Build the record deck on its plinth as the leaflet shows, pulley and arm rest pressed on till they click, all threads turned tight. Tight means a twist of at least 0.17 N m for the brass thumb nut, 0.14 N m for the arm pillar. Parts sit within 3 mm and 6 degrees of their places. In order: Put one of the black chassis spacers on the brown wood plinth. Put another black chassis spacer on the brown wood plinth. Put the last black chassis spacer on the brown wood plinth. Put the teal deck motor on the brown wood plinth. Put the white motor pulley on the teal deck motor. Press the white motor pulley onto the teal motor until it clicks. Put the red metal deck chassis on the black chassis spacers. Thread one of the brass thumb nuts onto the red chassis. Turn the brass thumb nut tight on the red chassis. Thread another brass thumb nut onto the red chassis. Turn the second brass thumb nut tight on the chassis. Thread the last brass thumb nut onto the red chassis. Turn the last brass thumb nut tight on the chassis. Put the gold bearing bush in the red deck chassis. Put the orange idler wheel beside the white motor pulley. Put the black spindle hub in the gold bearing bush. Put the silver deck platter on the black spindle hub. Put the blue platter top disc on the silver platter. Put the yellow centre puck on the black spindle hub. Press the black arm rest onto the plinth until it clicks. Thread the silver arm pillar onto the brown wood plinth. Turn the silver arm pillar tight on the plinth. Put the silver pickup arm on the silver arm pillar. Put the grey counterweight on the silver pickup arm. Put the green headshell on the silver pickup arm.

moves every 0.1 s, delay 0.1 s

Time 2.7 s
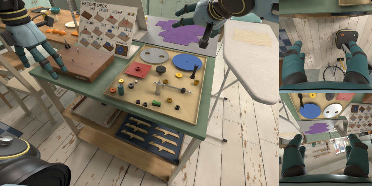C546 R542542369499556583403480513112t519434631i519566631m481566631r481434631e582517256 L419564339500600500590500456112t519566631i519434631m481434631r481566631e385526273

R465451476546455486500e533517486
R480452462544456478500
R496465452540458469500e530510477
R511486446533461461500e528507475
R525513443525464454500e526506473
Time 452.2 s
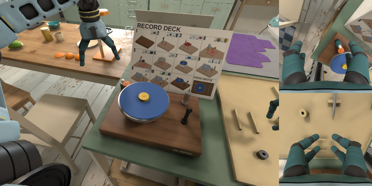C546 R617601312503600499479500402031t519477631i519524631m481523631r481477631e611534236 L457570363500600500595500532112t519566631i519434631m481434631r481566631e405534310

R569509469501502502500e509514488
R565509471e506514494
R554510476e503513500
R540511482
R525510488
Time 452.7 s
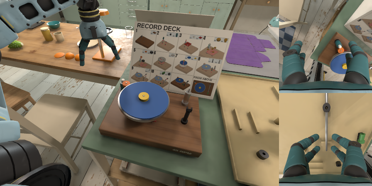C546 R645605300499600500477500403031t519477631i519524631m481523631r481477631e615540230 L457570363500600500595500532112t519566631i519434631m481434631r481566631e405534310

R512505494
hold
hold
hold
hold
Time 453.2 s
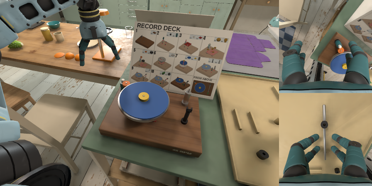C546 R654608296500600500477500403031t519477631i519524631m481523631r481477631e615542231 L457570363500600500595500532112t519566631i519434631m481434631r481566631e405534310

R499500500
R498500500
R497500500
hold
R499499499
hold
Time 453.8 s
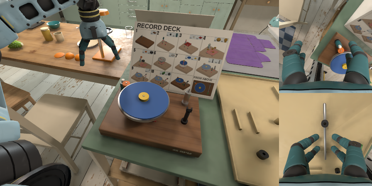C546 R654608297500600500477500403031t519477631i519524631m481523631r481477631e615542231 L457570363500600500595500532112t519566631i519434631m481434631r481566631e405534310

hold
R500508500t500505500i500495500m500495500r500505500
R500517500
R500521500i500495500
R500518499t500505499i500491498m500491498r500508498
R500511499t500501500i500499500m500499500r500501500
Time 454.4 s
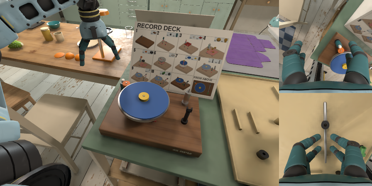C546 R654613297500600500477500403022t519481631i519519631m481519631r481481631e615545232 L457570363500600500595500532112t519566631i519434631m481434631r481566631e405534310

hold
hold
hold
Rt500504500i500495500m500495500r500504500
Ri500495500m500495500
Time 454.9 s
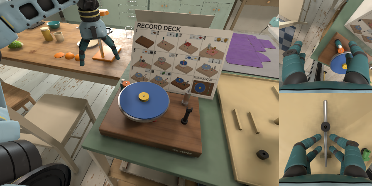C546 R654616297500600500477500403019t519483631i519518631m481517631r481482631e615546232 L457570363500600500595500532112t519566631i519434631m481434631r481566631e405534310

Rt500505500i500495500m500495500r500504500
Rt500505500i500495500m500495500r500504500
Rr500504500
Rt500502499i500497499m500496499r500503499
Rt500507497i500488495m500488495r500511496
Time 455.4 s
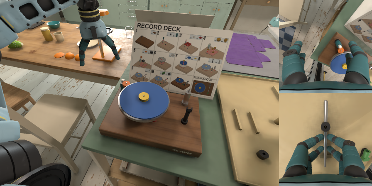C546 R654616297500600500477500403006t519489631i519511631m481511631r481488631e615546232 L457570363500600500595500532112t519566631i519434631m481434631r481566631e405534310

Rt500512494i500481490m500481490r500518491
hold
Rt500510495i500484492m500484492r500516492
R499498499
R499489499i500483492m500484492r500517492
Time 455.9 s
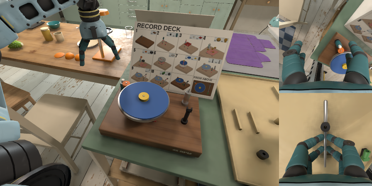C546 R654616297500600500477500403003t519491630i519509630m481509630r481490630e615546232 L457570363500600500595500532112t519566631i519434631m481434631r481566631e405534310

R499478499t500511495i500483491m500483491
R499471498i500482491r500518491
R499470498
R499479499
hold
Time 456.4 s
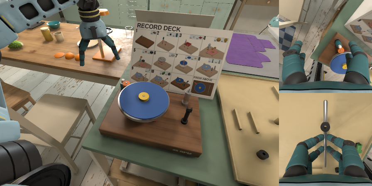C546 R654606297500600500477501403002t519491630i519509630m481509630r481490630e615542231 L457570363500600500595500532112t519566631i519434631m481434631r481566631e405534310

hold
hold
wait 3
R499499498
hold
hold
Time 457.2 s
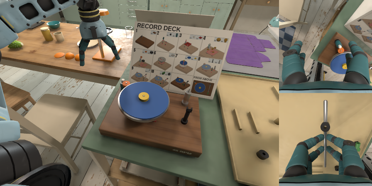C546 R654605297500600500477500403002t519491630i519509630m481509630r481490630e615542231 L457570363500600500595500532112t519566631i519434631m481434631r481566631e405534310

hold
R489496502500496501500
R476493506500490501500
R458491512500480500500
R443489516500472500500e498486497
R433487519500466500500
